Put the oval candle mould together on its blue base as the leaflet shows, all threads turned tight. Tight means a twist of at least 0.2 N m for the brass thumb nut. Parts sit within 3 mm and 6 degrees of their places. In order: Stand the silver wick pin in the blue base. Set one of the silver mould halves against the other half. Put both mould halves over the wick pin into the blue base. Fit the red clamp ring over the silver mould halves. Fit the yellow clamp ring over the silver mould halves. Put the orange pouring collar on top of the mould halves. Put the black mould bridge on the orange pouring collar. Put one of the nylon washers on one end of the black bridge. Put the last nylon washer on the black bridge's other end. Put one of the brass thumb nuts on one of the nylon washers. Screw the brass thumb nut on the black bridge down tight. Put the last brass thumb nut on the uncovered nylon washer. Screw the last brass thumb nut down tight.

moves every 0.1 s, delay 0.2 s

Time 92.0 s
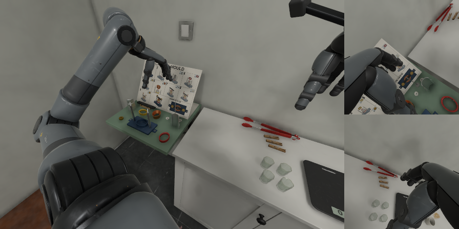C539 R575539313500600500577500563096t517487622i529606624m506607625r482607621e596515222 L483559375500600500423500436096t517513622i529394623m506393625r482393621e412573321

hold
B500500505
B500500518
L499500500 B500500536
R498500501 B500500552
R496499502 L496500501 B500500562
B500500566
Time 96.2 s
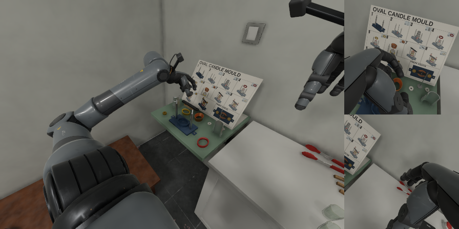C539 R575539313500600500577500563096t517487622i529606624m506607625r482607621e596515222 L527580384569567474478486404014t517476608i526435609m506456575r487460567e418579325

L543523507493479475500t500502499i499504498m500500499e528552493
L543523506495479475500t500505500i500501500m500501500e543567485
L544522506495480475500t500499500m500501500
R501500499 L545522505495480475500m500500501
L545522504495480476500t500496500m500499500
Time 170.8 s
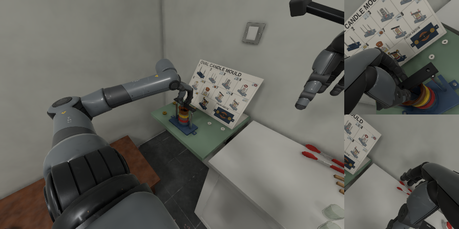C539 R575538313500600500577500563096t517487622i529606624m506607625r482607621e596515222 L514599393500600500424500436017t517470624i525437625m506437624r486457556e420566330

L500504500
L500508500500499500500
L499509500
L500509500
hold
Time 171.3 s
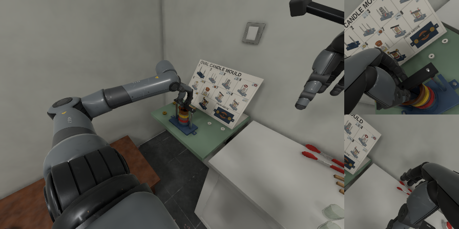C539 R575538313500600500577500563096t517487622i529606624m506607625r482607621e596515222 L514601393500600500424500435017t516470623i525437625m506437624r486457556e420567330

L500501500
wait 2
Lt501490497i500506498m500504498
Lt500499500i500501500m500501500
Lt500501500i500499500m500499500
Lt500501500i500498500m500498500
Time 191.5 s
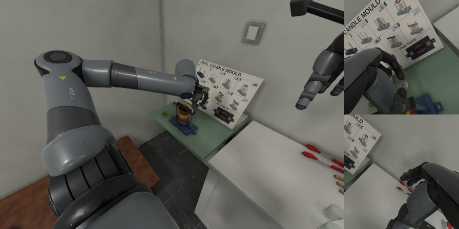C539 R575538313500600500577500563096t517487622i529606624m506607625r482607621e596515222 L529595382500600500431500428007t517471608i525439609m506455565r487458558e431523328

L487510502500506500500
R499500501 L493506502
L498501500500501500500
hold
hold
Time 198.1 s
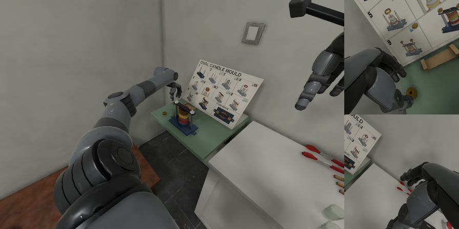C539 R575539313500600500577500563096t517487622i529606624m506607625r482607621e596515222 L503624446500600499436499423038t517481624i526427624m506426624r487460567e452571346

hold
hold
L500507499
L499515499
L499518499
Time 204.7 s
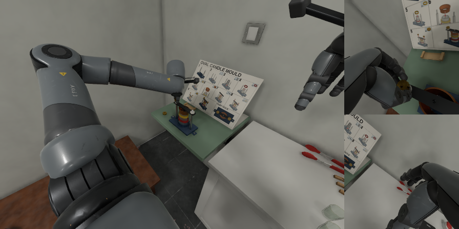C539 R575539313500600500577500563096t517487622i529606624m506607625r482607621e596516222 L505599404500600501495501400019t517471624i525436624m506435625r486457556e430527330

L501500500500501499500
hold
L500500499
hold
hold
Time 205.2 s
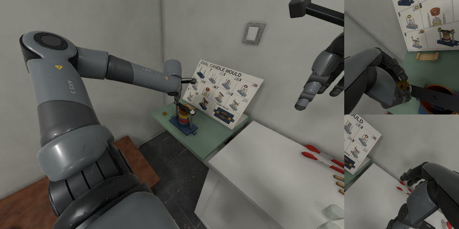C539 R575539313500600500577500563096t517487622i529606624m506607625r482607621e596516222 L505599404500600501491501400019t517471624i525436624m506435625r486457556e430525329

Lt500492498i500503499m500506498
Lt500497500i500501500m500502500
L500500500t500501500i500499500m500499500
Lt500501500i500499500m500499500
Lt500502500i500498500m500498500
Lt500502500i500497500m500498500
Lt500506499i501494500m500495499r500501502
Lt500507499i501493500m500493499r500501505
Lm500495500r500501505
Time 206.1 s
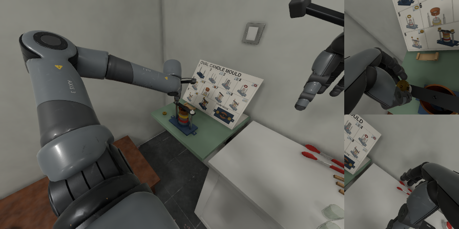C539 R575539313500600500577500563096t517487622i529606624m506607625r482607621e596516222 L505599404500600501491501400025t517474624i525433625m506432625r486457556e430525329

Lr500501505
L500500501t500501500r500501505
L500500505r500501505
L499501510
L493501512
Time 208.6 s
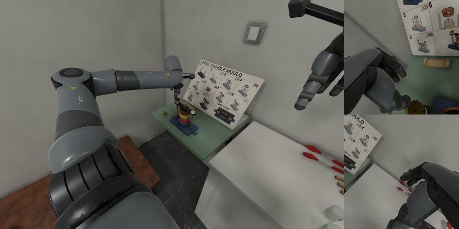C539 R575539313500600499577500563096t517487622i529606624m506607625r482607621e596515221 L507599416500600500491500400033t514476623i526426625m506426625r487460567e430550337

L496499479t502504501
R498499500 L486500486t501504500
L483501494t499504500
R498500501 L482502501t496504500e509444483
L483501507
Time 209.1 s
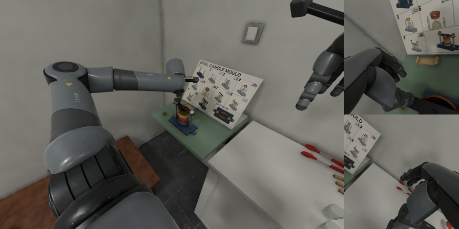C539 R575539313500600500577500563096t517487622i529606624m506607625r482607621e596516222 L506599408500600500491500400038t521481624i526426625m506426625r487460567e428535333

L488499516t495497500
L495499522t496493499
L505499523t498489499e493564520
L516499518t502487499e502565520
R503501500 L525501502t504491500
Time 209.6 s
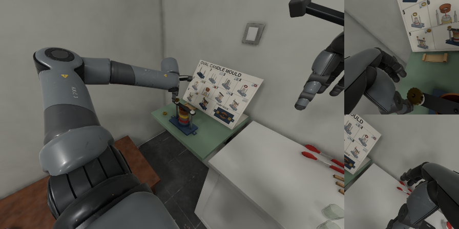C539 R575539313500600500577500563096t517487622i529606624m506607625r482607621e597515223 L502599414499600500491500400045t512487623i526426625m506426625r487460567e429533333

L525500488t505495500
L512499480t504500501
L496499479t502503501
L486500486t500505500e491456485
R498499501 L482501493e502436481
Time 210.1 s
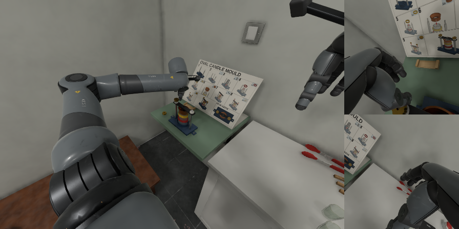C539 R575539313500600500577500563096t517487622i529606624m506607625r482607621e596515222 L509599410500600500491500400032t518475623i526426625m506426625r487460567e428547337

L481501501t495506500e508444483
L482501508e507469489
R497500502 L487500516t494498500
L493500522t496494499
R499501503 L505500523t498490499e492561519
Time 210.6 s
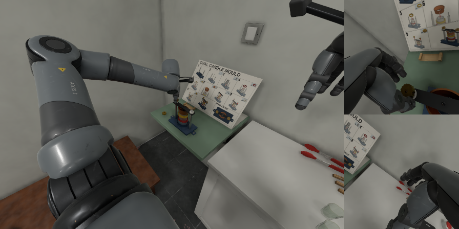C539 R575538313500600500577500563096t517487622i529606624m506607625r482607621e596515223 L502599411500600500491500400046t516489624i526426625m506426625r487460567e430528331

R502501501 L517500518t502489499
L526500502t503493500
R503500497 L525499489
L516499488t503501501
Lt502503501
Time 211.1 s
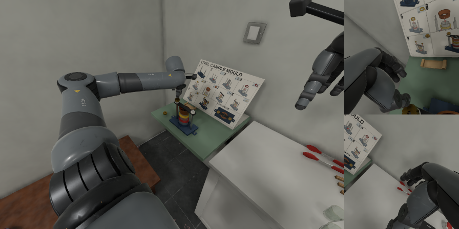C539 R575539313500600499577500563096t517487622i529606624m506607625r482607621e596515221 L509599414500600500491500400033t515476623i526426625m506426625r487460567e431552338

Lt501503500
R499500502 L498501502
R500500502 L498500501t500502500
R500500500
hold
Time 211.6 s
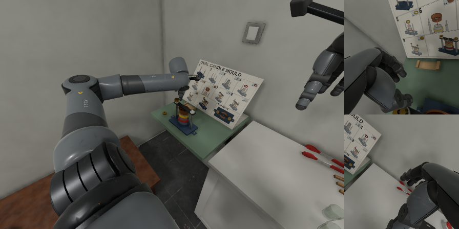C539 R575539313500600500577500563096t517487622i529606623m506607625r482607621e596515222 L510600413500600500491500400036t517479623i526426625m506426625r487460567e431552338

L499499498
L496500491
L492501484
L487501486
L483501492t497504500e504439482
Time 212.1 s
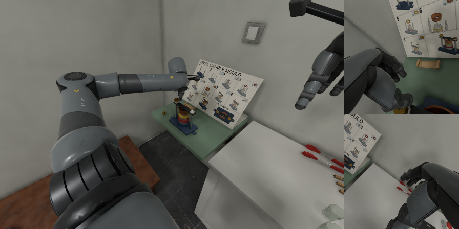C539 R575539313500600500577500563096t517487622i529606624m506607625r482607621e596515222 L509599410500600500491500400034t519477623i526426625m506426625r487460567e428546336

L481501499t494504500e511441483
L482501507e510465489
L488500516t493497500
L495501521t496493499
L504500520t499490499e487573519
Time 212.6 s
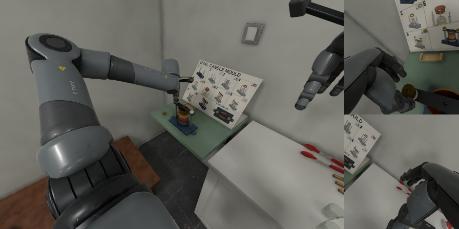C539 R575539313500600500577500563096t517487622i529606624m506607625r482607621e596515223 L502599411500600500491500400045t515488624i526426625m506426625r487460567e430527331

L511501514t503490499e496573517
R502500499 L518501507t503494500
L522499496t504497500
L520498486t503499501
L507500480t502502501
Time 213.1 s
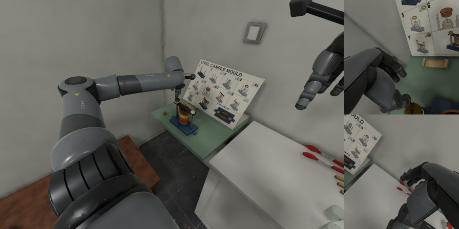C539 R575539313500600500577500563096t517487622i529606623m506607625r482607621e596515222 L508599416500600500491500400034t515476623i526426625m506426625r487460567e430555338

L493501480t501503500
L485501487t500503500
R498500500 L483501494t498504500
R499500500 L482500501t495504500
L483501508t494501500
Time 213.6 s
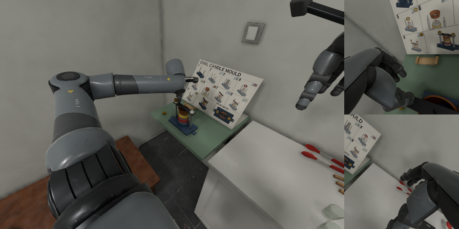C539 R575539313500600500577500563096t517487622i529606624m506607625r482607621e596515222 L506599408500600500491500400038t521480624i526426625m506426625r487460567e425547334

L487501517t494497499
R498500503 L494501522t496493499
R501500502 L507499521t499489499e511505509
L518499515t502491500e514520513
R503501499 L525499501t503494500e514522512
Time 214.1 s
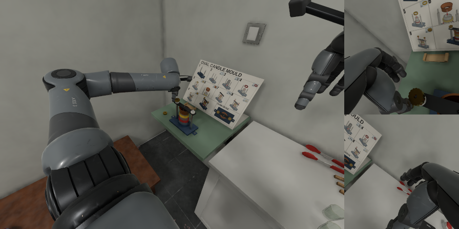C539 R575538313500600500577500563096t517487622i529606624m506607625r482607621e597515222 L502600414500600500491500400042t513484623i526426625m506426625r487460567e426546334

R502500498 L523500488t504497500e509514507
L511500480t503501501
R499499498 L496500479t502503501
R498500499 L486500485t501504500
R498500501 L482501493t499505500e489478488
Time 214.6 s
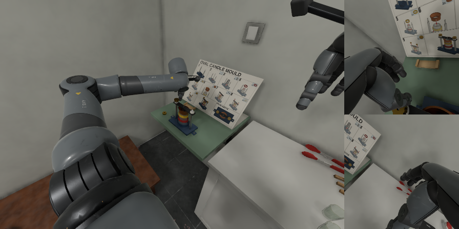C539 R575539313500600500577500563096t517487622i529606624m506607625r482607621e596515222 L509600410500600500491500400033t518475623i526426625m506426625r487460567e428549337

R498500501 L482501501t496505500e489500492
L483500507t494502500e491512496
L487500508t494498500e494513498
Lt495493499e497506499
Lt498492499
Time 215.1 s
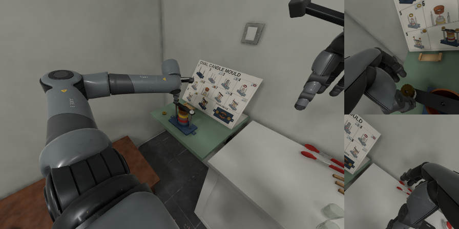C539 R575539313500600500577500563096t517487622i529606624m506607625r482607621e596515222 L502600409500600500491500400044t516487624i526426625m506426625r487460567e424548333

Lt500493499
R502500499 L502500499
R501499499 L502500500t503495500
L502500505t504495500
L501500513t505495500e507489503
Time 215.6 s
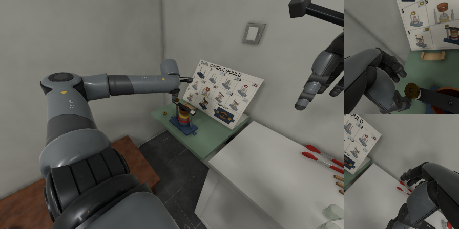C539 R575539313500600500577500563096t517487622i529606624m506607625r482607621e596516222 L502600410500600500491500400038t513481623i526426625m506426625r487460567e424548333

L504499518t506493500e510494506
R502501501 L511499518t507492500e512513511
L519499511e513527513
L523500497t505499500
L518500486t501502500
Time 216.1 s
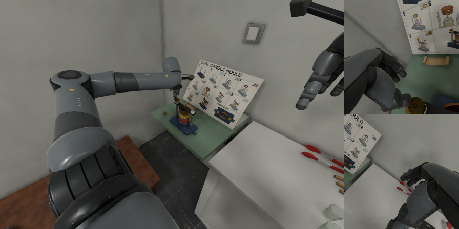C539 R575539313500600500577500563096t517487622i529606623m506607625r482607621e596516222 L504600416500600500490500400033t517476623i526426625m506426625r487460567e428548336

L504499480t498504500
R498499499 L491500481t497504500
L486500487e488474488
L485501495t497503500e489489490
L483501503t495503500e490507494
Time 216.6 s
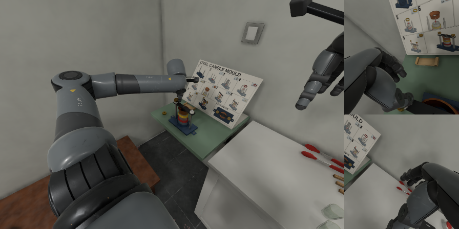C539 R575539313500600500577500563096t517487622i529606624m506607625r482607621e596515222 L508600409500600501491501400035t520477623i526426625m506426625r487460567e428548336

R498500501 L482501510t494500500e493512497
R497500502 L487501517t494496500e499503500
L496501520t496491499e509492505
L508499519t500489499e513492508
L515498515t502491499e515509512
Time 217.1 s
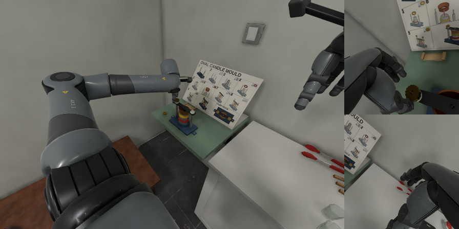C539 R575539313500600500577500563096t517487622i529606624m506607625r482607621e597516222 L502600412500600500491500400044t513487624i526426625m506426625r487460567e425548334

R503500498 L521498503t504494500e513522512
R502499498 L523500490t504499500
L513500482t503503501
L499500480t502504501
R499500499 L496500483
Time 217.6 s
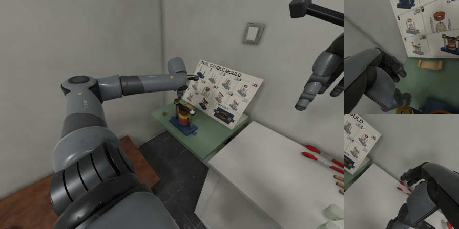C539 R575539313500600500577500563096t517487622i529606623m506607625r482607621e596516222 L510600412500600500491500400034t517477623i526426625m506426625r487460567e430552338

R498500500 L500499489t499503500
L501498495500491500500
L497497499499479500500
L494498499499473500500
L493499498500472500500
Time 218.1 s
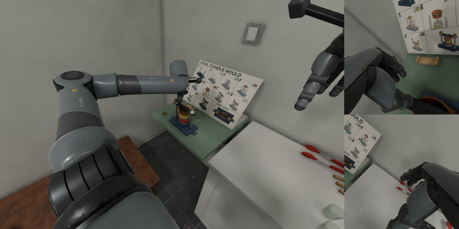C539 R575539313500600500577500563096t517487622i529606624m506607625r482607621e596516222 L509600407500600500506500400037t517480623i526426625m506426625r487460567e430551338

L493499497500472500500
L493499496500472500500
L494501496500471501500
L495503495500472501500e520512509
L498502496500480500500e514504506
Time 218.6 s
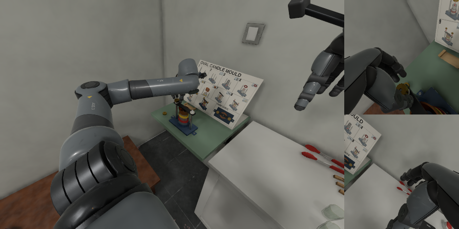C539 R575539313500600500577500563096t517487622i529606624m506607625r482607621e596516222 L505599406501600500552499415038t517480623i526426625m506426625r487460567e436559342

L499500498e506499503
hold
hold
hold
hold
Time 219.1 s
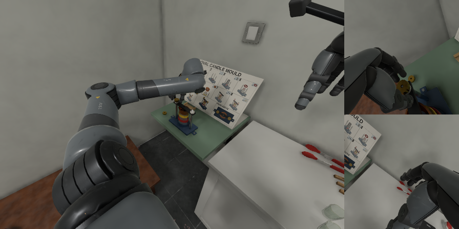C539 R575538313500600500577500563096t517487622i529606624m506607625r482607621e596515222 L505599405501600500570500429038t517480623i526426625m506426625r487460567e442561344

L500501500
hold
hold
L500500500
L500501500t500497500i500502500m500504500e501496501
Lt500495500i500505500m500506500e499494500
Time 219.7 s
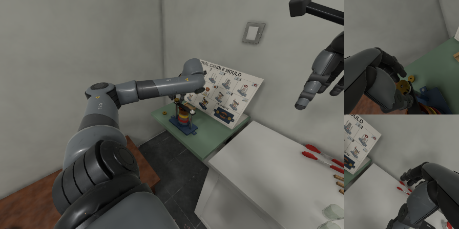C539 R575539313500600500577500563096t517487622i529606624m506607625r482607621e596515222 L504600405501600500570500429038t517480623i526426625m506426625r487460567e441561344

hold
Lt500496500i500505500m500506499
Lt500496500i500505500m500506499
Li500505500m500506500
Lt500496500i500505500m500502500
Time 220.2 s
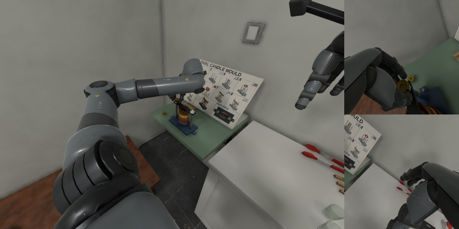C539 R575538313500600500577500563096t517487622i529606624m506607625r482607621e596515222 L504600405500600500570500429026t517475623i525432625m506434625r487460567e441559344

Lt500501500i500505500m500499500
Lt500499500i500501500m500502499
Lt501487497i500505498m500508497r500500499
Lt502477493i499510496m500512495r500500497
Lt502477492m500512495
L501500499500501501500t502477493i499511497r500500497
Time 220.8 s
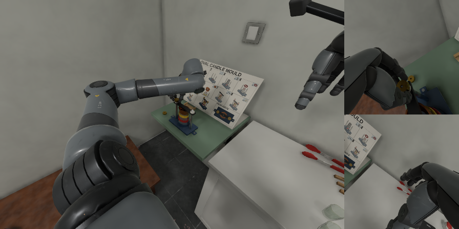C539 R575538313500600500577500563096t517487622i529606624m506607625r482607621e596515222 L504600405500600500570500429019t517473623i525437624m506437624r487460565e441559344

L501500499500507501500t503477493m500512496r500500497
L501500498500515500500t503477492i499512496m500513495r500500497
L501500498500520500500t503474491i499514495m500515494r500500497
L502500498500523500500r500500497
R501500499 L501500498500526499500t503471489i499516494m500516493
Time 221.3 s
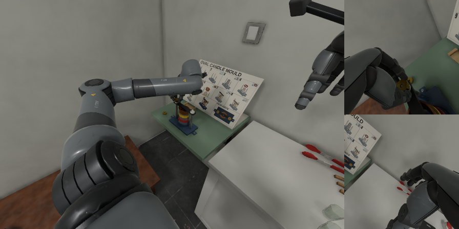C539 R575538313500600500577500563096t517487622i529606623m506607625r482607621e596515222 L505600404500600500559500419018t517471623i525436625m506437625r487460561e439557343

L500500498499530499500t503470488r500499498
L501500498499533500500r500499498
L501501497500536500500
L500501497500539500500e504436473
L500501498499539500500m500517492r500498499
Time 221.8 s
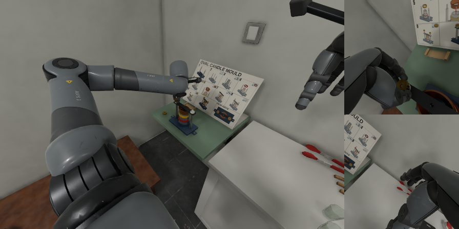C539 R575538313500600500577500563096t517487622i529606623m506607625r482607621e596515222 L505600404500600500507500400018t517471623i525437624m506437625r487459557e429539334

L500501498499537499500
L499500498500535499500
L499500499500533500500
L498500499500531500500
L499500499499528500500
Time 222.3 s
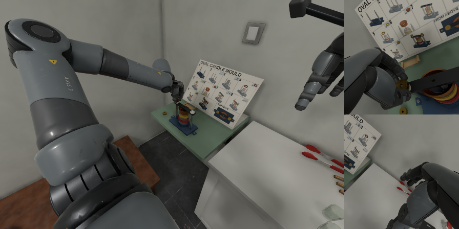C539 R575539313500600500577500563096t517487622i529606623m506607625r482607621e596515222 L505600404500600501441500419018t517470623i525436624m506436625r486457556e430520325

R499499500 L499500499499525500500
L499500499500522500500t502473489m500516493
L500500499500520500500t501479493i499513496m500513495
L500500499500513500500t501480493i499512496
Lt501478492
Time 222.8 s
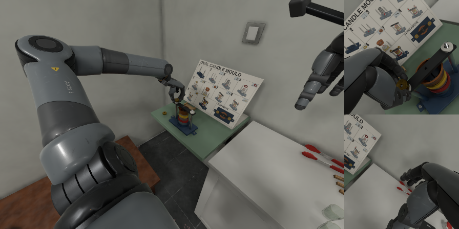C539 R575539313500600500577500563096t517487622i529606624m506607625r482607621e596515222 L504600404500600501409500459018t517471623i525436624m506436625r486457556e428528329

Lt502475491i499514496m500515494
Lt503472489i499515495m500516493
Lt503471488i499516494m500517492
L499500500500506501500
L498499500500513501500
L498498500500519500500
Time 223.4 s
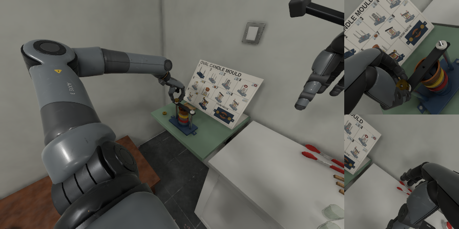C539 R575539313500600500577500563096t517487622i529606623m506607625r482607621e596515222 L504600404500600501407501464018t517471623i525437624m506436625r486457556e428529330

L498498500500524500500
L498498500500529500500
L498498500500532501500
L499498501500533501500
L499498501500533500500
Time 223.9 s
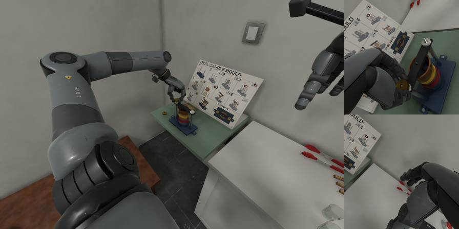C539 R575539313500600500577500563096t517487622i529606624m506607625r482607621e596515222 L504600404500600500400500501018t517471623i525436624m506436625r486457556e430537335

L499498501500531500500
L499498501500528501500
L499498501501523501500
L499498500501518500500
L499498500500511500500
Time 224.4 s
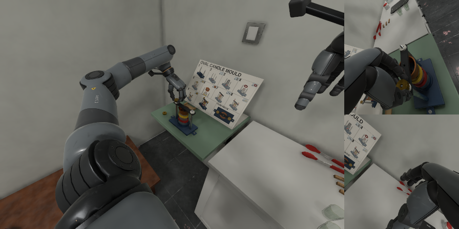C539 R575539313500600500577500563096t517487622i529606623m506607625r482607621e596515222 L504600404500600500421501561018t517471623i525436624m506437625r486457556e446553345

L499498500500504501500
R500500499 L500498500
hold
Lt502475491i499514495m500515493
Lt501489497i500506498m500506497
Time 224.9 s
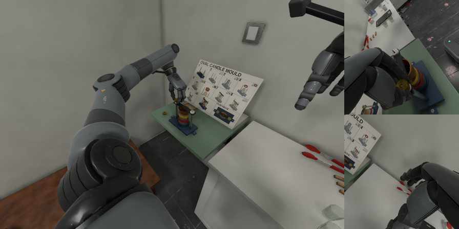C539 R575539313500600500577500563096t517487622i529606624m506607625r482607621e596515222 L504600404500600500430500571018t517471623i525436624m506437625r486457556e449555347

Lt500501500i500499500m500499500
Lt500501500i500499500
Lt500502500i500499500m500499500
Lt500502500i500499500m500498500
Lt500504500i500496500m500496500
Lt500507500i501491500m500491499r500501505
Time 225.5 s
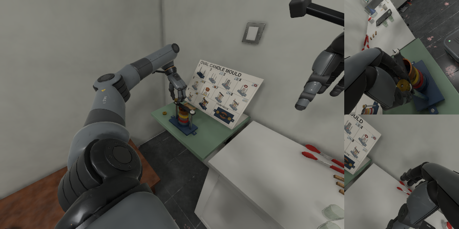C539 R575539313500600500577500563096t517487622i529606623m506607625r482607621e596515222 L504600404500600500429500571023t517473623i525434625m506434625r486457556e449555347

Li501493500m500493499
Li500497500m500496500r500501505
Lr500501505
L500500499500492500500r500501505
L500500499500482500500r500501504
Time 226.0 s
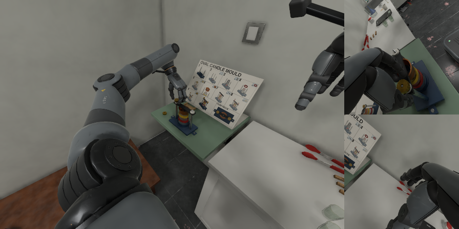C539 R575539313500600500577500563096t517487622i529606623m506607625r482607621e596515222 L504600404500600500429500571038t517480623i526426625m506426625r487458562e449555347

L499499499500476500500
L499499499500473500500
L500499499500470500500
R500500500 L500500500500467499500
L500500500501463499500
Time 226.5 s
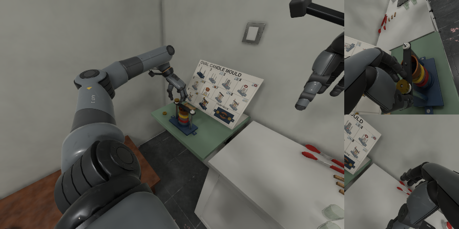C539 R575539313500600500577500563096t517487622i529606623m506607625r482607621e596515222 L504600404499600500408499538038t517480623i526427625m506426625r487459566e439550343

L500500500501459500500
L501500499500459500500
L501500500500460500500
L500500501500462500500e497474483
L500500501501465500500
